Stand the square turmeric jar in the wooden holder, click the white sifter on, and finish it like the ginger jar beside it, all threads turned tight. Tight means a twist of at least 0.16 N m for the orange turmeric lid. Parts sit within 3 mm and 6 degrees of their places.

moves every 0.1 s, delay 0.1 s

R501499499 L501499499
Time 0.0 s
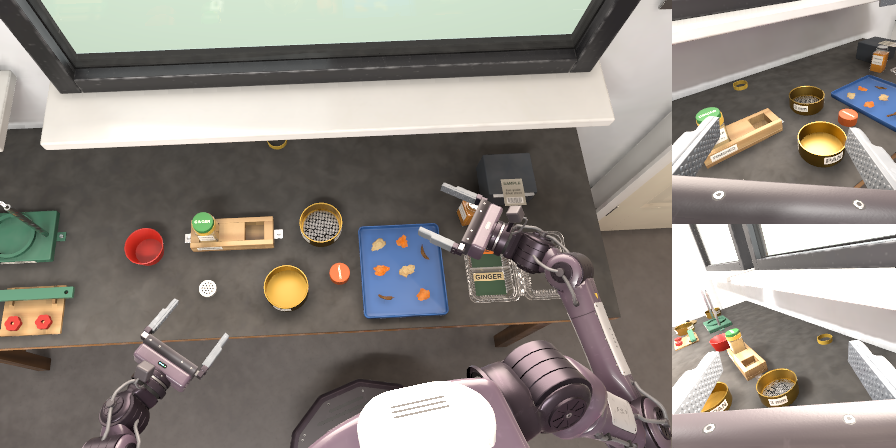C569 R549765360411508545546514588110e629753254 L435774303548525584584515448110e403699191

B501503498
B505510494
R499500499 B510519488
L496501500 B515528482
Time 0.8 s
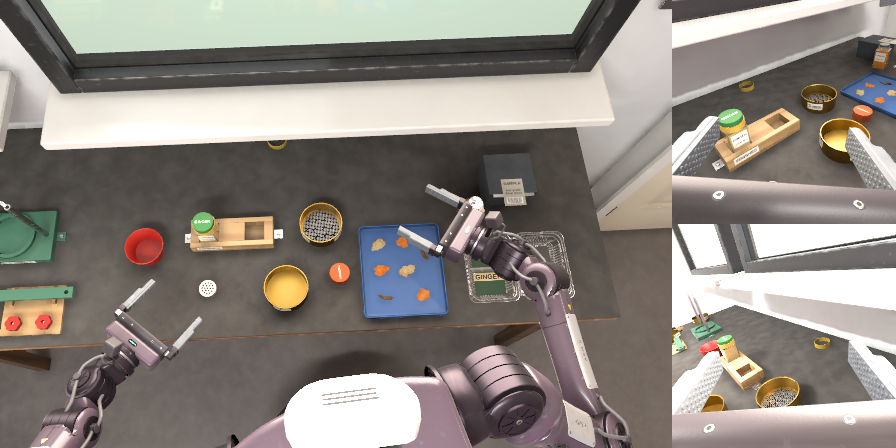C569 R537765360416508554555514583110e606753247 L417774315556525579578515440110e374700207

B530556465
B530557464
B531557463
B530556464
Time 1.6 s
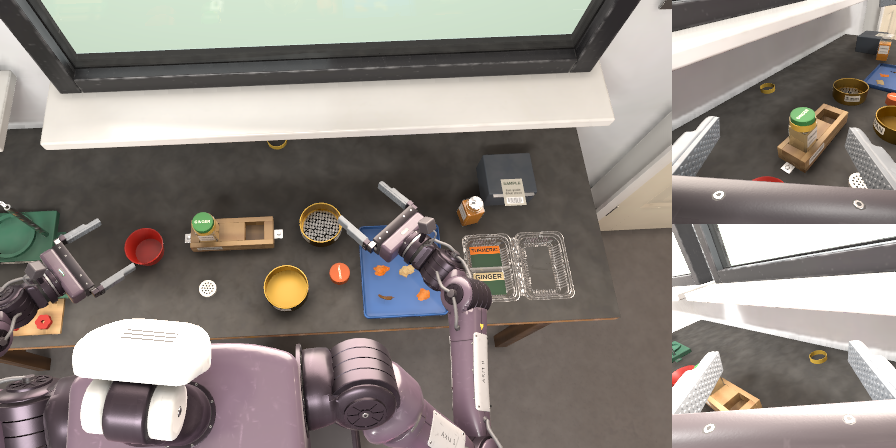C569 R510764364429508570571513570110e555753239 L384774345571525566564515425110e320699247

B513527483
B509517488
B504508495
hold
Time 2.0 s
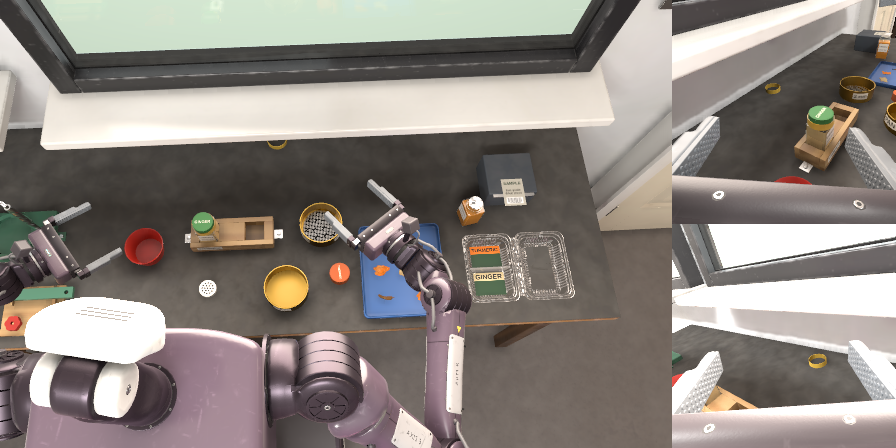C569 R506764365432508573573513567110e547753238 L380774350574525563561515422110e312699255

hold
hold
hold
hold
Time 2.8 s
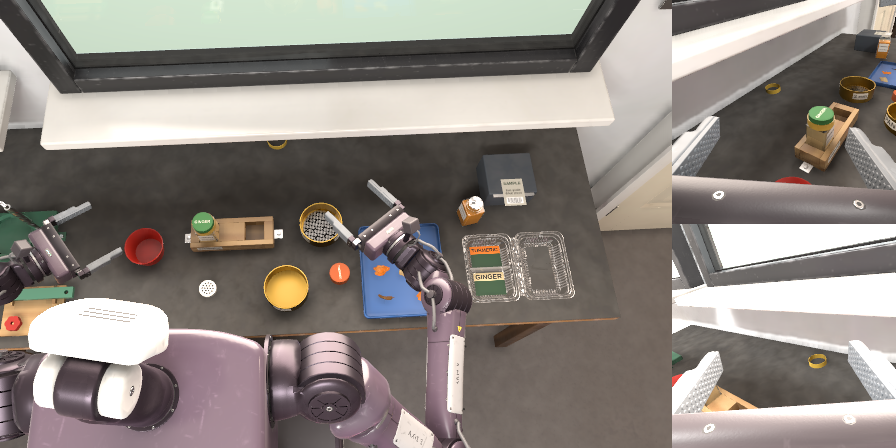C569 R507765365432508573573514567110e546753238 L380774350574525563561515422110e312699256

R501502501498501500500
R502508505495502501500
R504515509490503502500
R506522513485505502500
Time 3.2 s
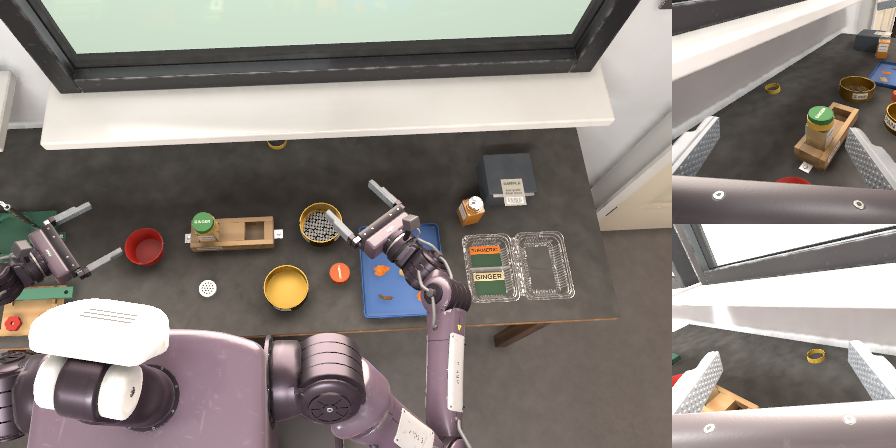C569 R507768367434514574575520563110e547753240 L380774350574525563561515422110e312699256

R508528516481508502500e502506516
R512534518478511502500e502508520
R516539519475513502500e504506523
R520542518473516501500e506504526
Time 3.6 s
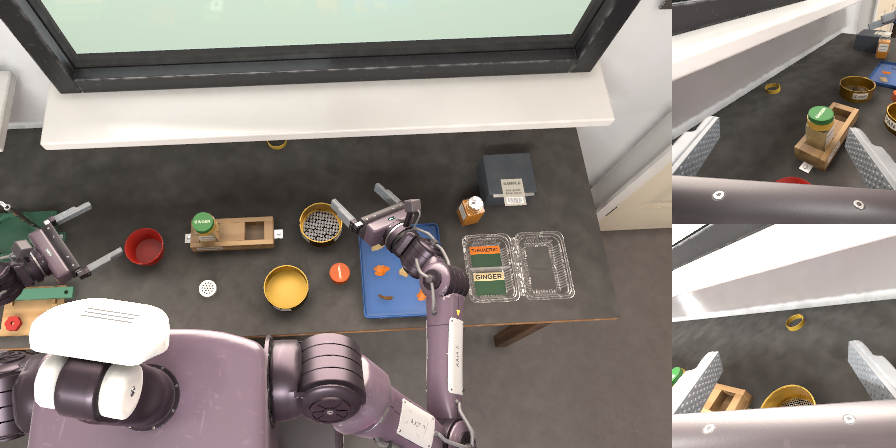C569 R512784376445537575582541541110e548756249 L380774350574525563561515422110e312699256

R525543517472519500500e506503528
R531542514472522499500
R537539511473526497500
R543534508475529494500
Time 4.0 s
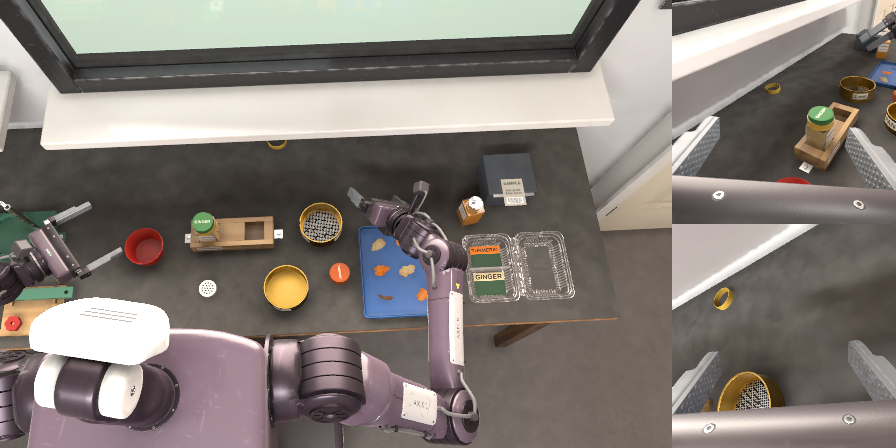C569 R526803383470568567588547492110e551757262 L380774350573525563561515422110e312699256

R548526504478530492500e507495531
R552518500481531490500e507493530
R555510497485532488500e506492529
R555501495489531486500e505492526
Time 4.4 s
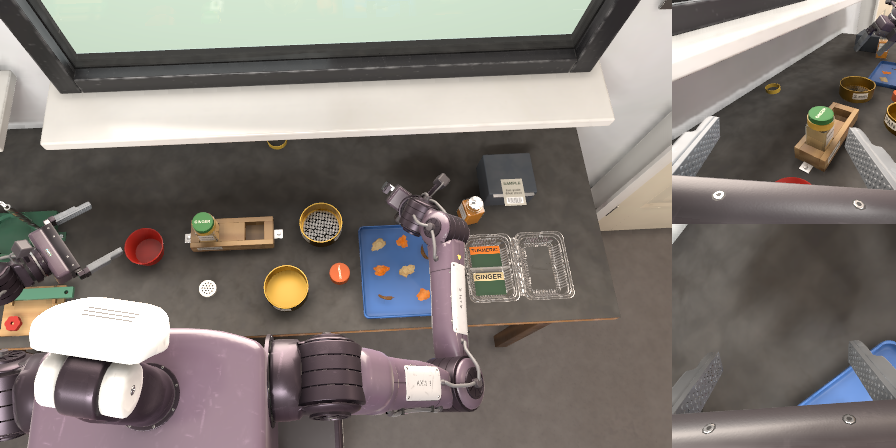C569 R548812384510587548576525440110e554754274 L380774350573525563561515422110e312699255

R554493493492530485500e504491524
R550487492495527485500e504491522
R544483492497523486500e503492519
R537482492499520487500e502493516
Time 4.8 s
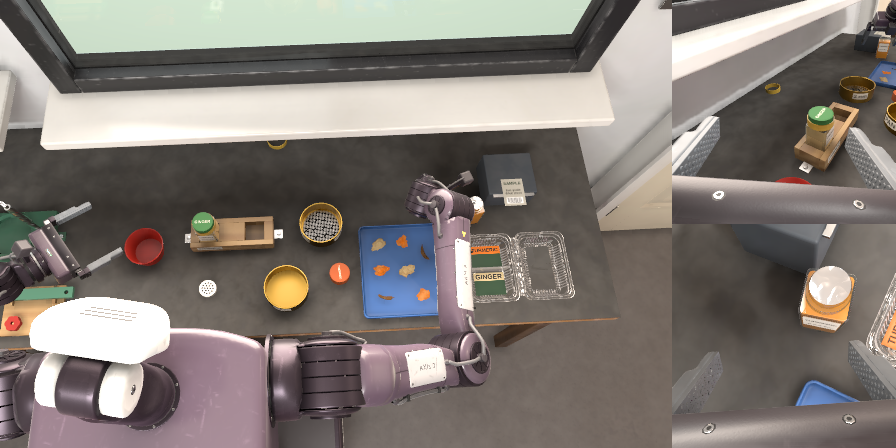C569 R571807382546584529548504412110e555750283 L380774350573525563561515422110e312699255

R529484493501516489500e502493512
R521487494501511492500e501495509
R513490496500507495500e500497507
R506495498500503497500e499499504
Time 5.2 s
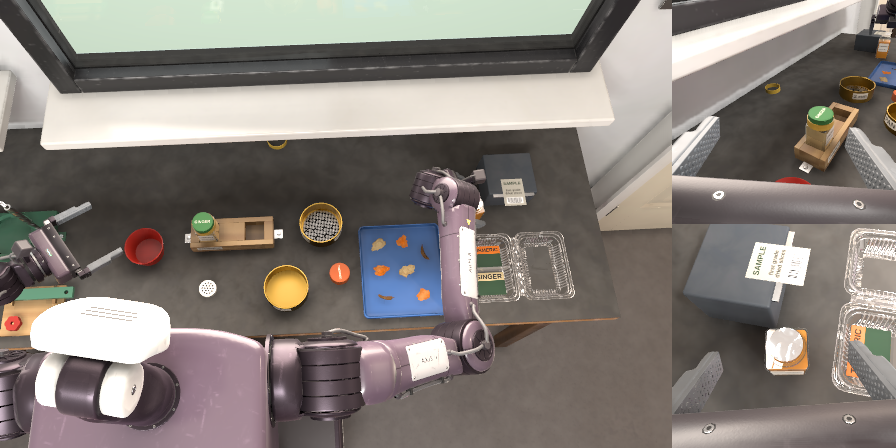C569 R581801380561577520531500405110e556748287 L380773350573525563561515422110e312699255

Re500500502
hold
hold
hold
hold
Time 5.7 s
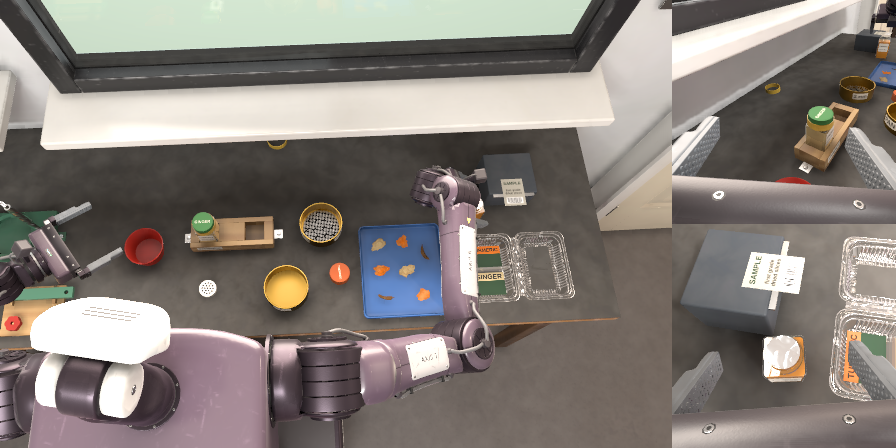C569 R581801380561576520531500405110e556748287 L380774350574525563561515422110e312699255

hold
R499499498
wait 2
R500500499500501500468
R503508500
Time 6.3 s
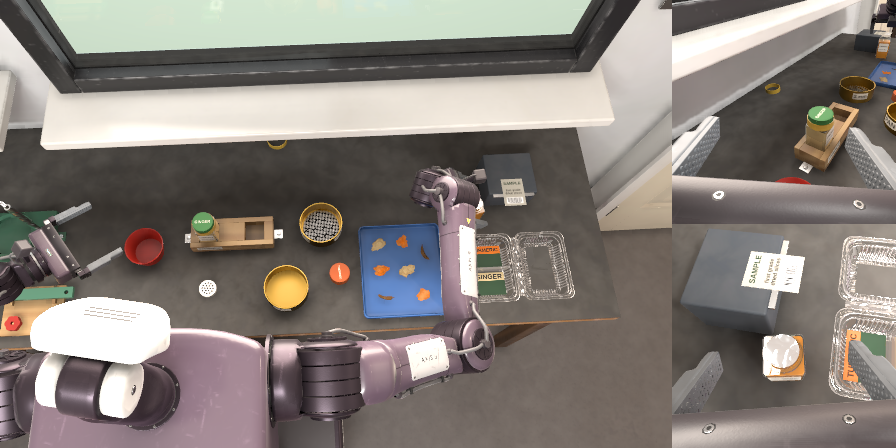C569 R581801380562576519530500405110e556748287 L380774350574525563561515422110e312699255

R506517501500501500500
R509524501500502500500
R509527502501502500500
R509522502
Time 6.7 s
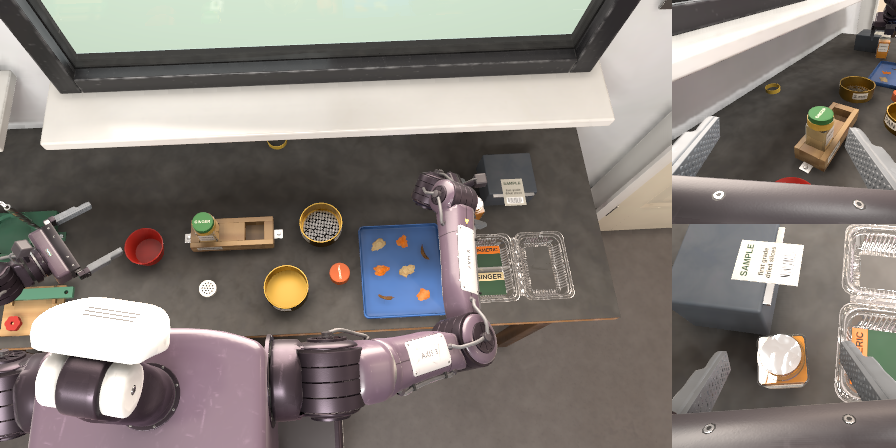C569 R585812381562576518528500404082e557746289 L380774350573525563561515422110e312699255

R507517500
R506514500
R505511501
R503506500
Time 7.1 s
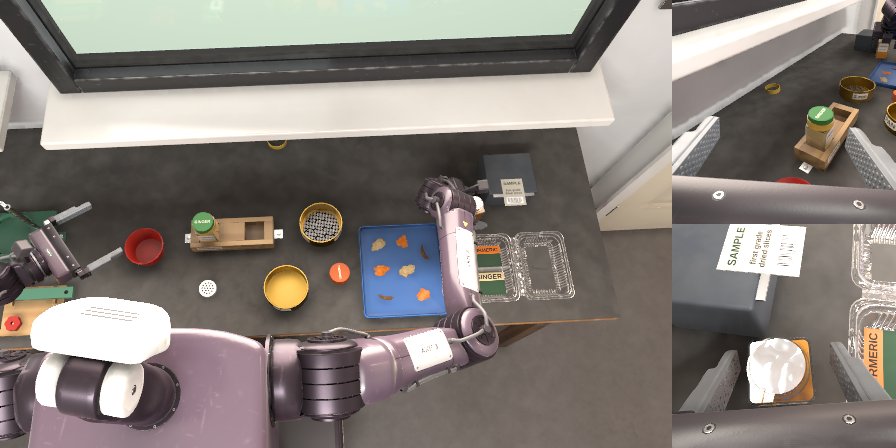C569 R588818382562576518528500404078e557745290 L380774350574525563561515422110e312699255

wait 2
R499499499500500500460
R500499499500500500460
R500499499500500500460
hold
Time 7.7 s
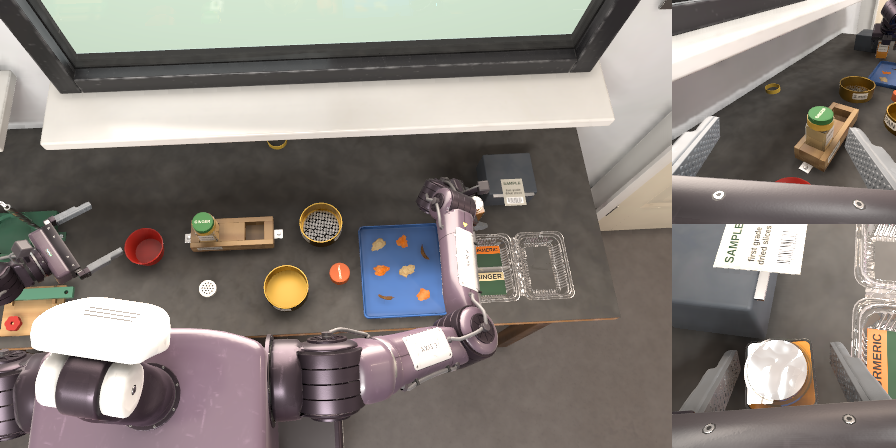C569 R588819382562576518528500404078e557745290 L380774350574525563561515422110e312699255

hold
R499499499500500500472
hold
hold
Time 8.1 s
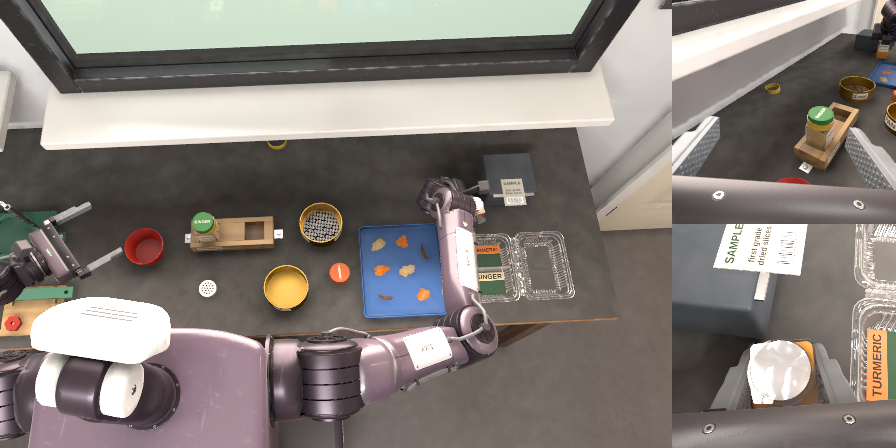C569 R588819382562576518528500404046e557745290 L380774350574525563561515422110e312699255

hold
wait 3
R500489499
R500478499
R501469499
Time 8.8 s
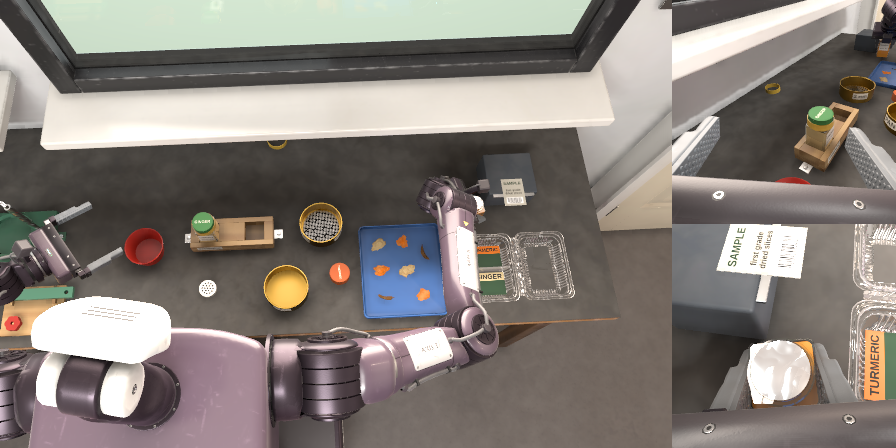C569 R588815382562576518528500404046e558745290 L380774350574525563561515422110e312699255

R497465498500499500500
R485464498500493500500
R471467498500486500500
R455475497500482500500
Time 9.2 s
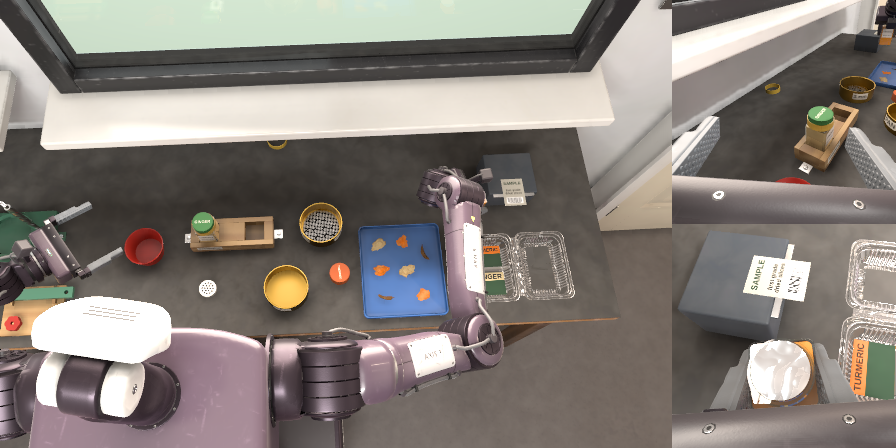C569 R581800381559576525539500408046e560744286 L380774350574525563561515422110e312699255

R443484496500480500500
R437492495500479500500
R436498494500478500500e500501490
R436502493500478500500e501499493
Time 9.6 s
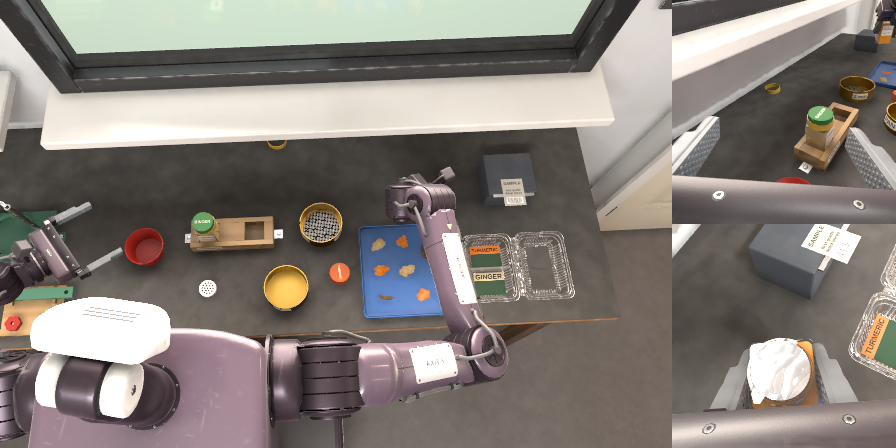C569 R555796379549576543566500425046e560744281 L380774350574525563561515422110e312699255

R435504493500479500500e503496498
R435505494500479501500e502495502
R434505494500478501500e502496505
R434504493500478500500
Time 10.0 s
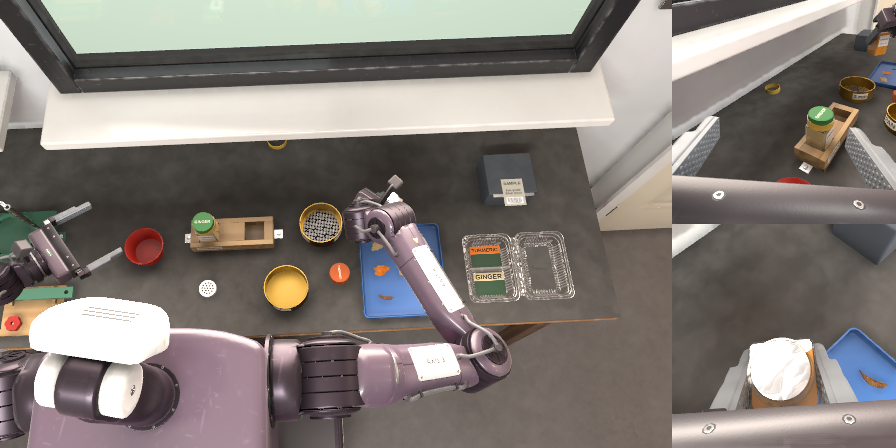C569 R526798376533576556586500450046e561743281 L380774350574525563561515422110e312699256

R435502493500478500500
R435502492500478501500
R435502490500478501500
R437503488501479501500
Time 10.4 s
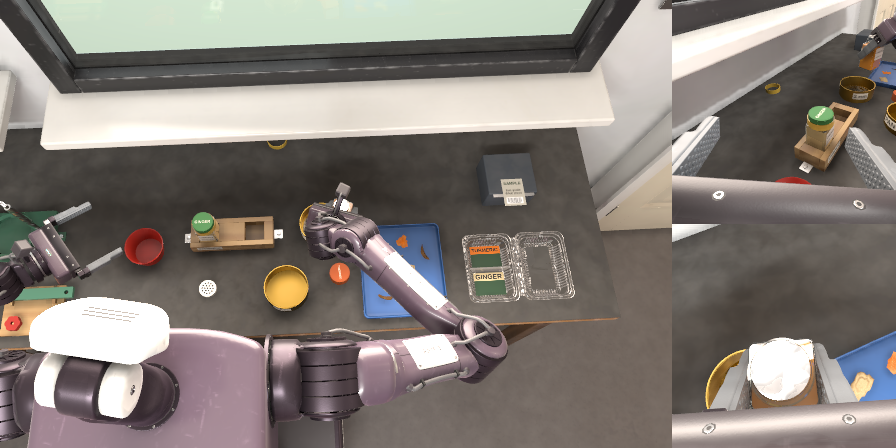C569 R497800373513576563598500480046e560744287 L380774350574525563561515422110e312699255

R443504488501481501500
R454503490500484501500
R468502492500488500500
R484501495500494500500
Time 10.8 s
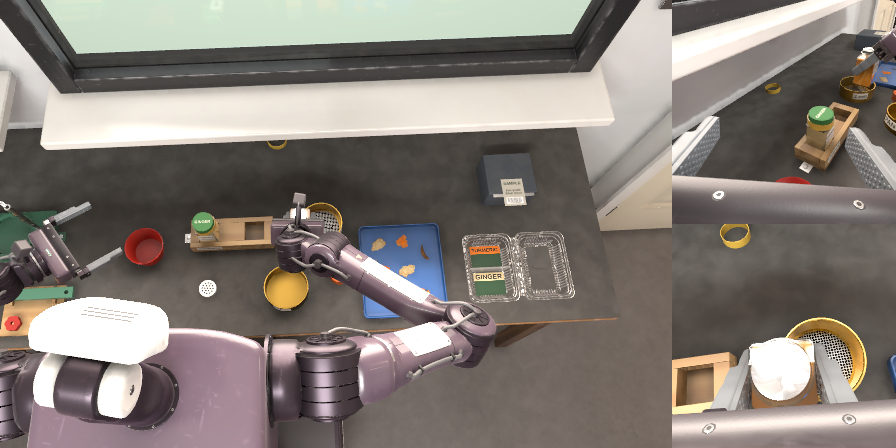C569 R477801369498576565600500504046e557745292 L380774350574525563561515422110e312699255

R495500498
hold
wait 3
R502500499
hold
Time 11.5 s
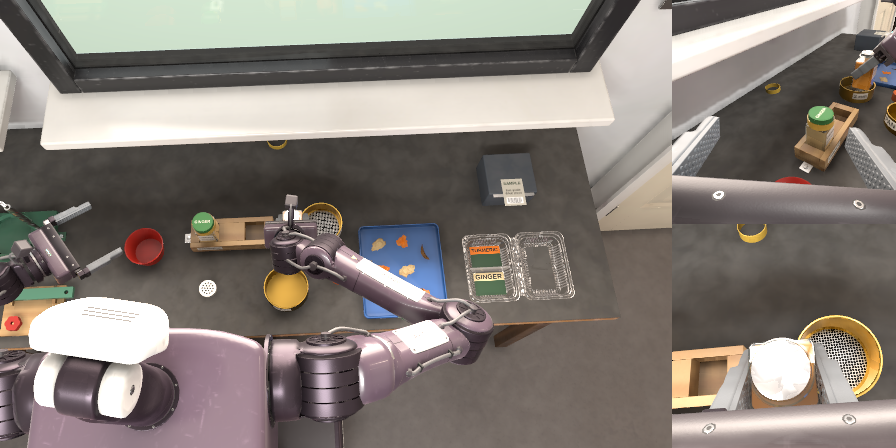C569 R475801368496576565600500505046e556745293 L380774350574525563561515422110e312699255

hold
R501499499
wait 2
R491500500499500499500
R481502501498500498500
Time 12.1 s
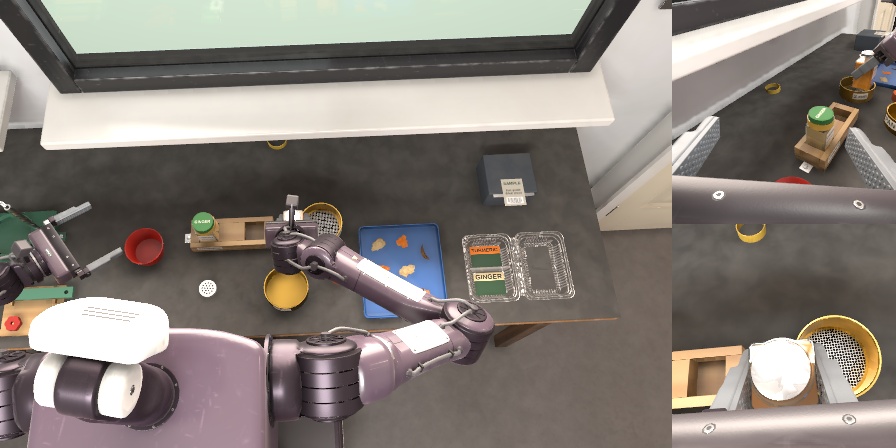C569 R476802368497576564600500505046e555747293 L380774350574525563561515422110e312699255

R473504502497500497500
R470504504497500496500
R469503503496500496500
R470503502496499496500
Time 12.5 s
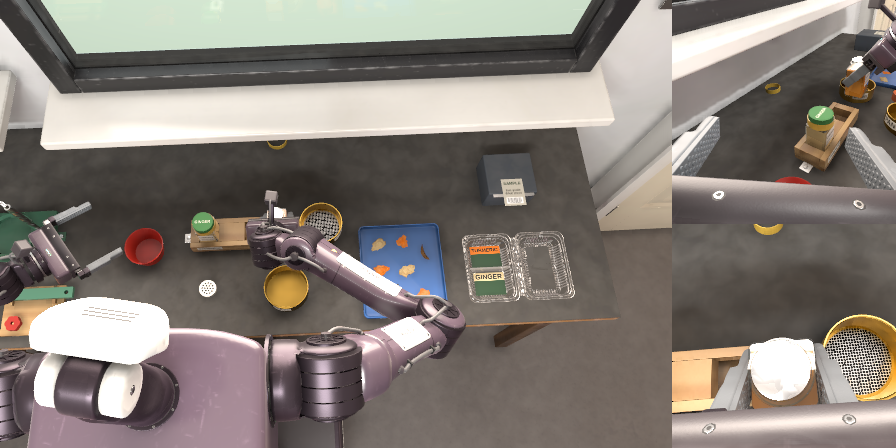C569 R463804370501579561600495506046e539760298 L380774350574525563561515422110e312699255

R472506502497499496500
R476507502498500497500
R485508501
R495509500499500500500
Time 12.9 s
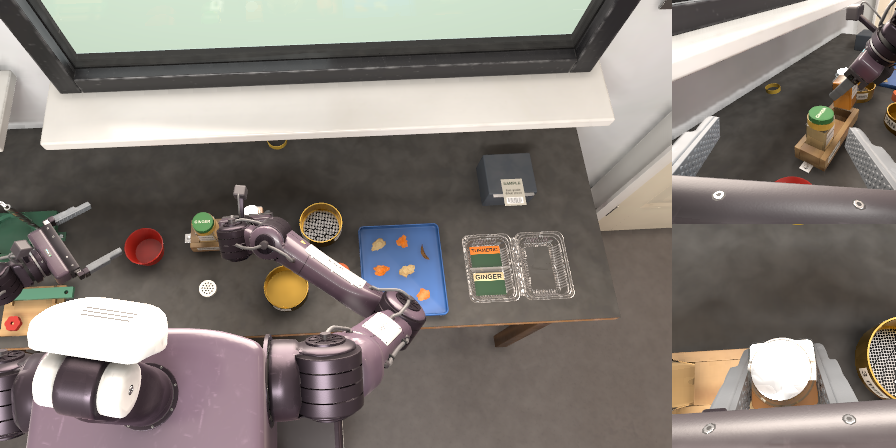C569 R451807371505582557599490507046e527764303 L380774350574525563561515422110e312699255

R500508499
R500505498500500500500
R501504500
R500503500
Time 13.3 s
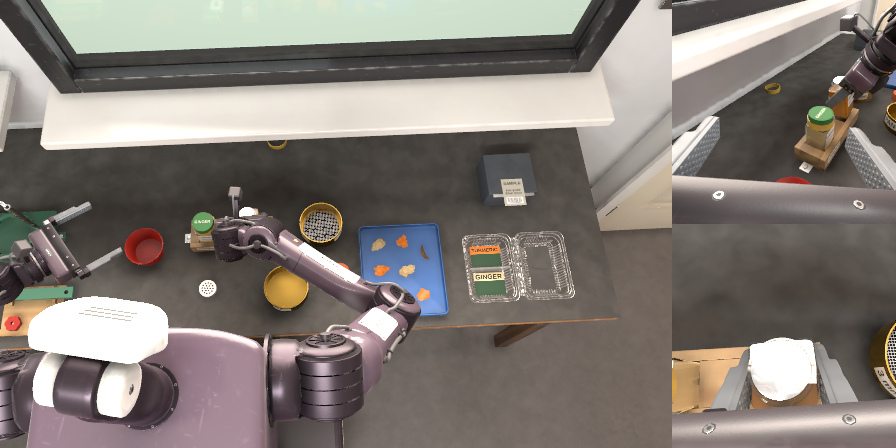C569 R450810371505582557599489507046e528763304 L380774350574525563561515422110e312699255

R498501501
R497499503
R497499503
R498500501
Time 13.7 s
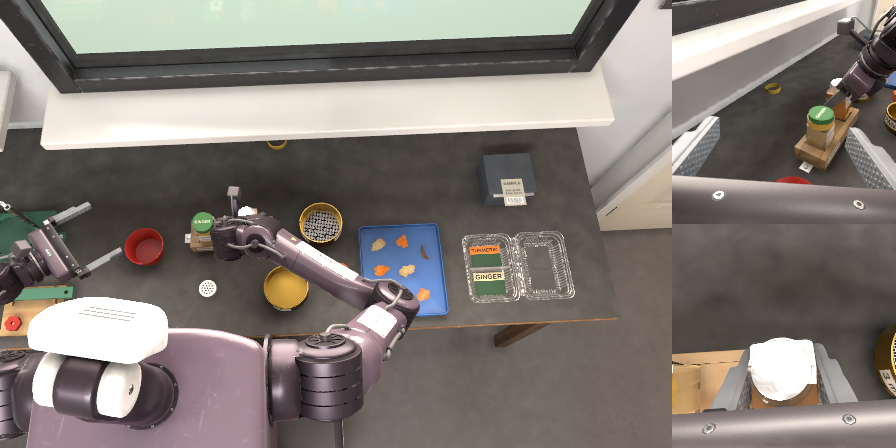C569 R449811372506583556599489507046e526763305 L380774350574525563561515422110e312699255

R499501501503500503500
R501503500505500505500
R501505500505500506500
R502506499505500506500
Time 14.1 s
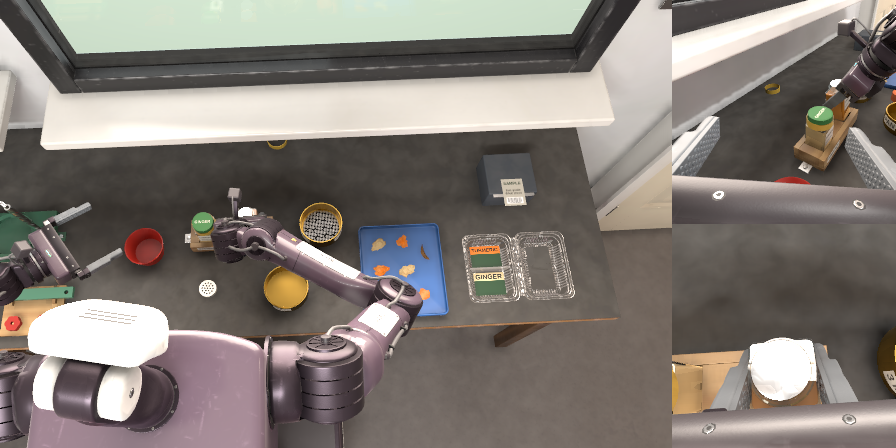C569 R449812372502580560599492506046e531757309 L380774350574525563561515422110e312699256

R502505499505500506500
R503506498505500505500
R503505498
R503505498501500501500
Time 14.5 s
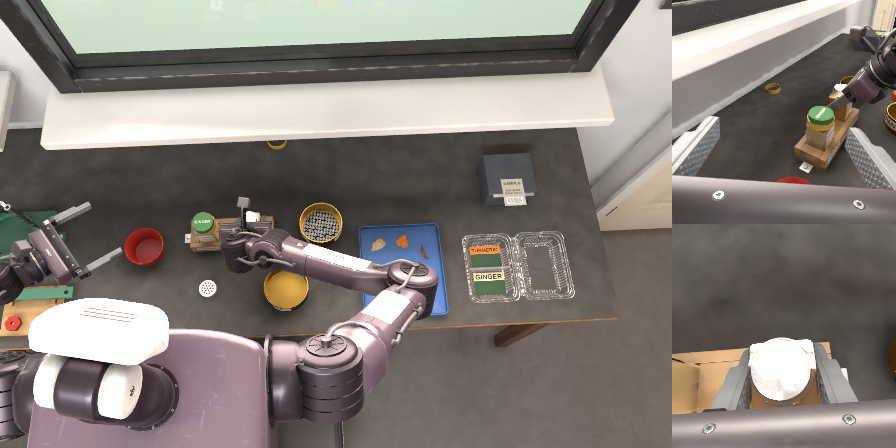C569 R450815372496576565600499506046e536750314 L380774350574525563561515422110e312699255

R502504498
R502503498
hold
hold
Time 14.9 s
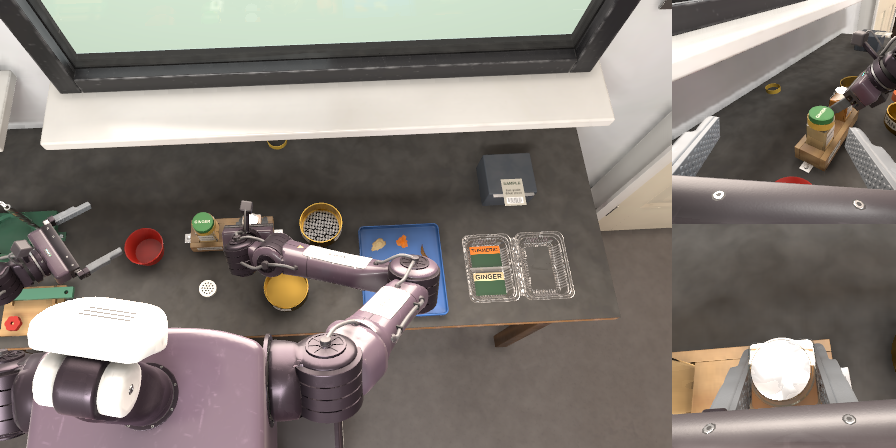C569 R450816372496576565600500506046e536749315 L380774350574525563561515422110e312699255

R501499499500500500500
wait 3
R501500499500500500518
hold
hold
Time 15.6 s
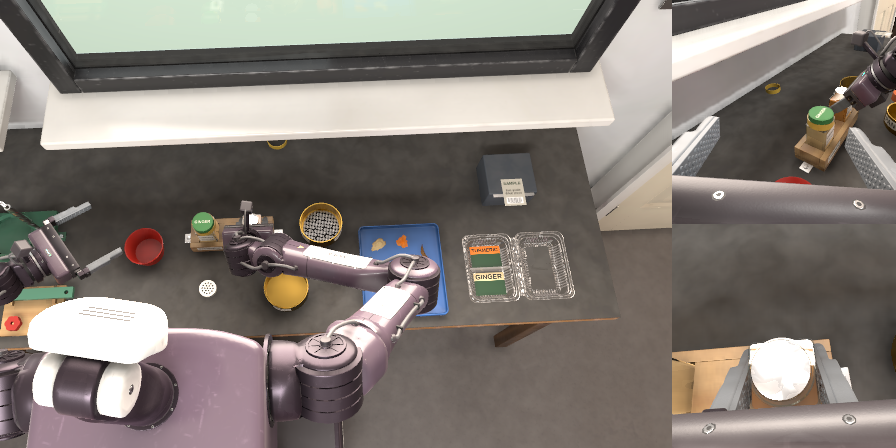C569 R450816372496576565600500506046e536749315 L380774350574525563561515422110e312699255

hold
R501499499
hold
hold
hold
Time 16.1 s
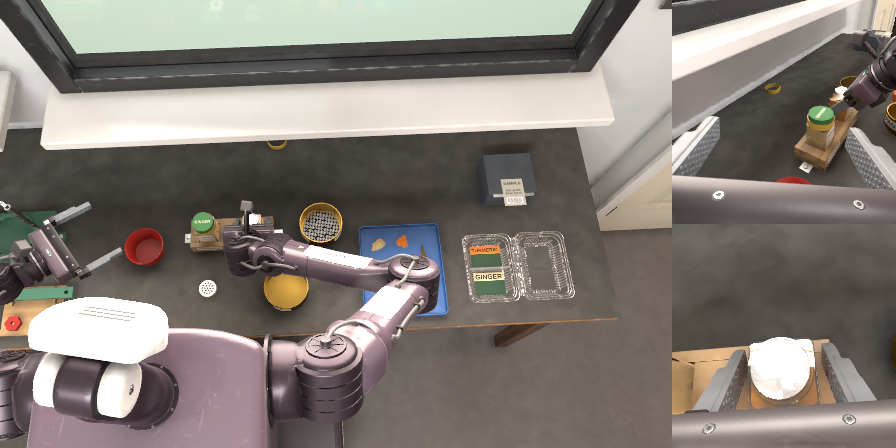C569 R450816371496576565600500506064e537749315 L380774350574525563561515422110e312699255

R502496491
R503492482
R503492476500498500500
R502494474500495500500
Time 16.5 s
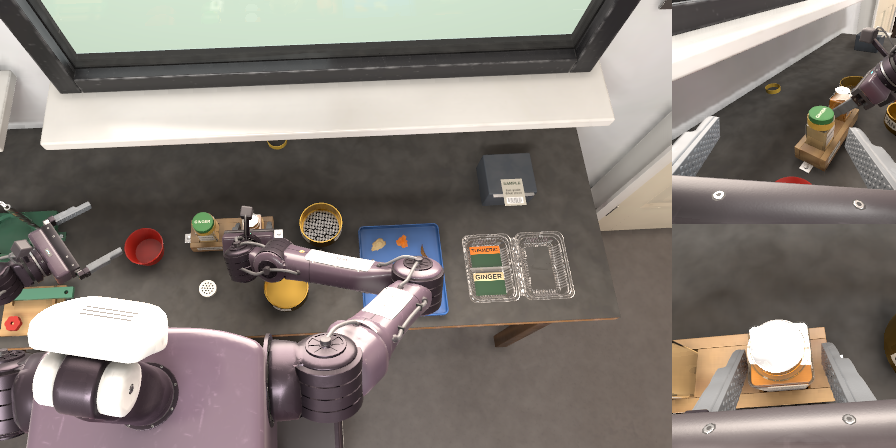C569 R451814365495576565600500508064e539747314 L380774350574525563561515422110e312699255

R501496476500487500500
R499497478500479500500
R498499478500473500500
R497501476500468500500
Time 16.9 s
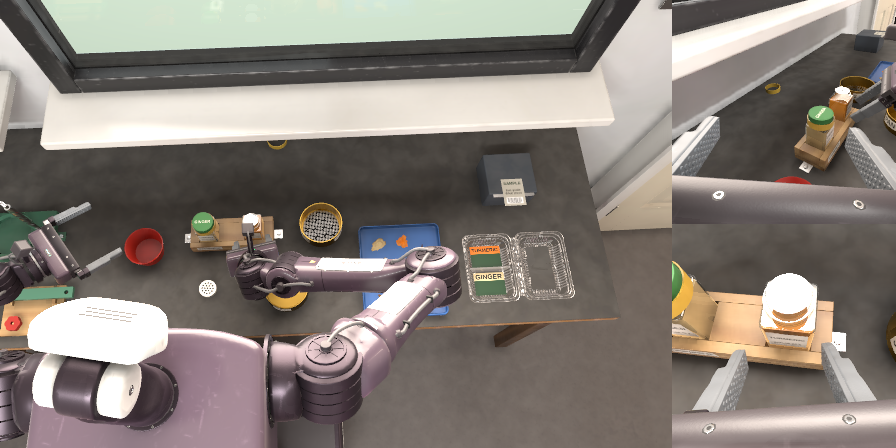C569 R451813355477576561593500536064e547736317 L380774350574525563561515422110e312699255

R496501474500466500500
R495502474499466500500
R493504474499467500500
R489504474500466500500
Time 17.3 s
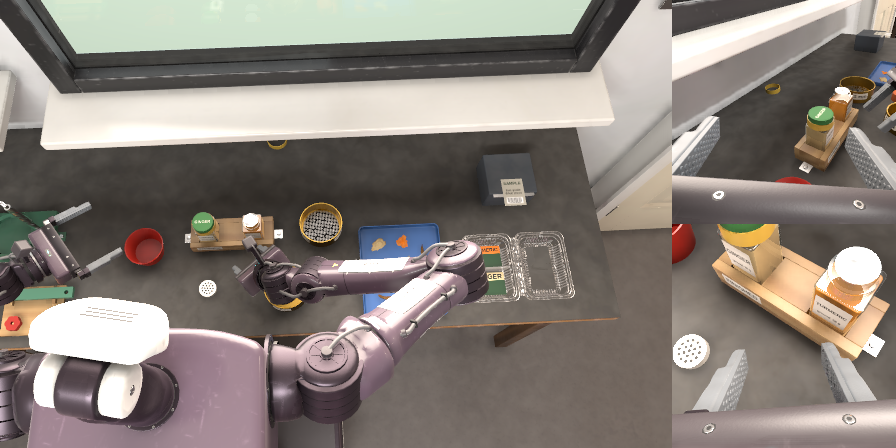C569 R448814343450576541563500578064e553727314 L380774350574525563561515422110e312699255

R484503477500466500500
R480503480499467500500
R479502484499469500500
R481500488500473500500
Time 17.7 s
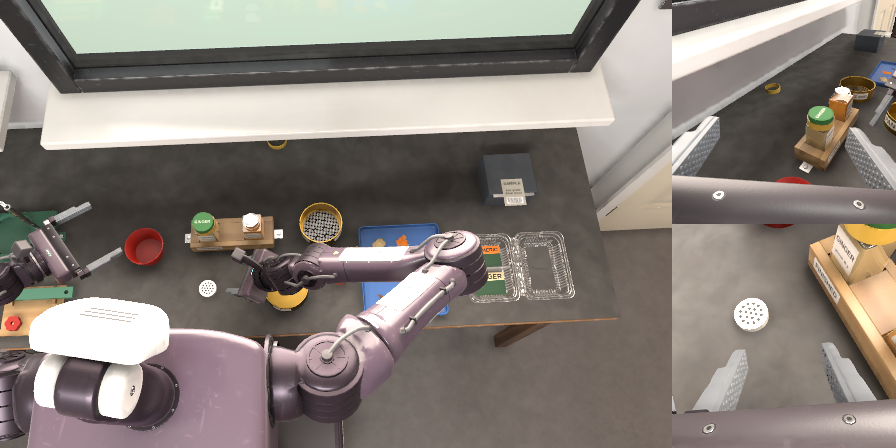C569 R440816335437577511517500599064e549724320 L380774350574525563561515422110e312699255

R485499492500479500500
R490500495500485500500
R496500497
R500499499500498500500
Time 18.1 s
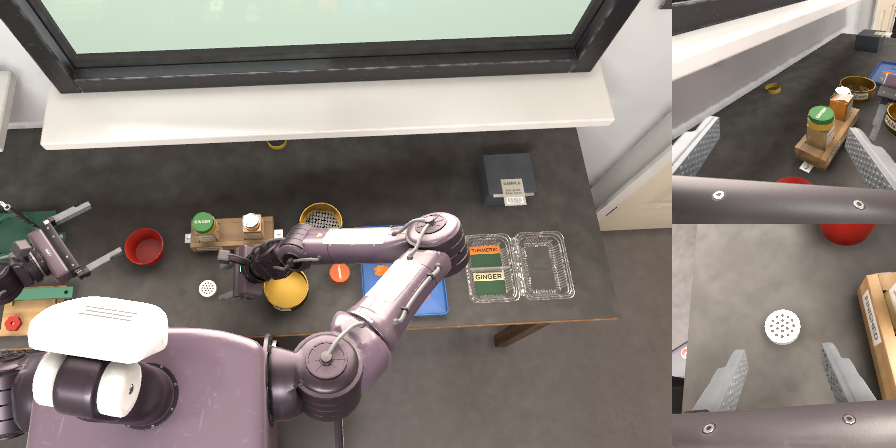C569 R435816332436577496494500600064e544724325 L380774350574525563561515422110e312699255

hold
hold
R494505499
R487510499
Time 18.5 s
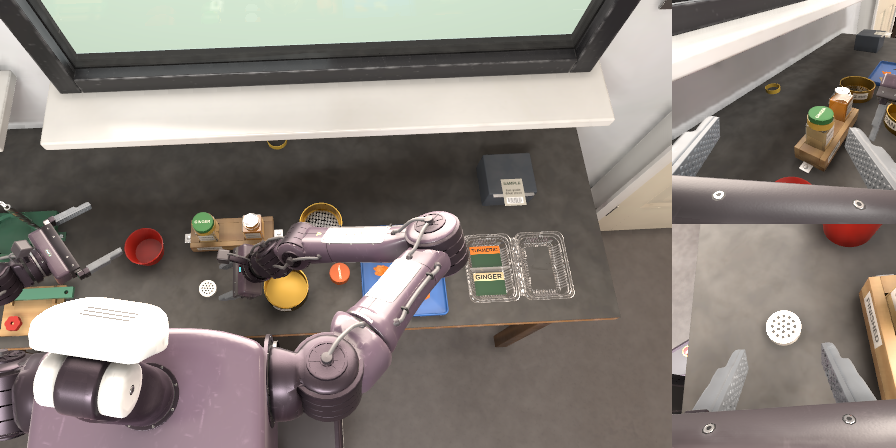C569 R434817332436577496493500600064e542724326 L380774350574525563561515422110e312699255

R483514498
R482515498
R484514498
R487511498
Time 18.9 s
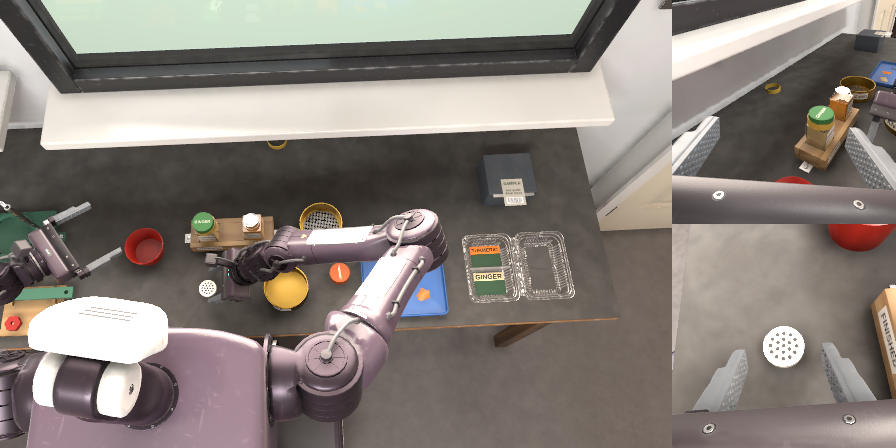C569 R426823332436577496493500600064e535730329 L380774350574525563561515422110e312699255

R490508499
R493507499
R497504499
hold
